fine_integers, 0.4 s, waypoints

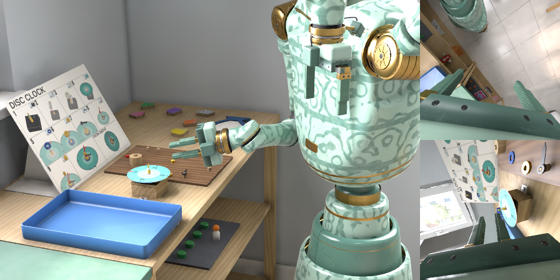R 466 -191 122, 85 -48 -20, -19 8 -98, 22. L 335 340 395, 0 0 -100, 0 100 0, 110. Base. Camera 1063 1480 825, -36 -86 -36, -92 40 -3
46637,-19059,12249,-10562,17549,-14512,2212,33457,33950,39451,-8,31403,21,11000,0,0,0

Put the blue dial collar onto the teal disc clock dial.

48262,-26266,12188,-14673,22262,-11009,4312,33479,33914,39438,-7,31405,23,11000,-3,-3,2
